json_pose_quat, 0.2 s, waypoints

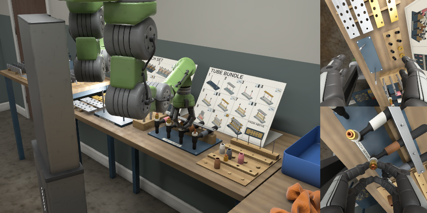R 429 85 954, 0 0 -100, 97 -26 0, 12, tips 19 -14 146, 18 14 146, -18 6 142, -18 -6 142. L 302 589 1069, 0 0 -100, 100 -9 0, 126, tips 18 74 147, 18 -74 147, -18 -74 147, -18 74 147. Base. Camera -263 -995 1529, 44 82 -35, 88 -48 0
{"right": {"position": [0.429, 0.085, 0.954], "rotation": [0.000, 0.793, 0.609, -0.001], "gripper": 0.012, "thumb": [0.019, -0.014, 0.146], "index": [0.018, 0.014, 0.146], "middle": [-0.018, 0.006, 0.142], "ring": [-0.018, -0.006, 0.142]}, "left": {"position": [0.302, 0.589, 1.069], "rotation": [0.001, -0.738, -0.675, 0.000], "gripper": 0.126, "thumb": [0.018, 0.074, 0.147], "index": [0.018, -0.074, 0.147], "middle": [-0.018, -0.074, 0.147], "ring": [-0.018, 0.074, 0.147]}, "base": [0.000, 0.000, 0.000]}

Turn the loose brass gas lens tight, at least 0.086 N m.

{"right": {"rotation": [0.000, 0.799, 0.602, -0.001], "gripper": 0.000, "thumb": [0.019, -0.002, 0.141], "index": [0.018, -0.002, 0.139], "middle": [-0.018, -0.002, 0.139], "ring": [-0.018, 0.002, 0.139]}, "left": {"position": [0.302, 0.588, 1.068]}}
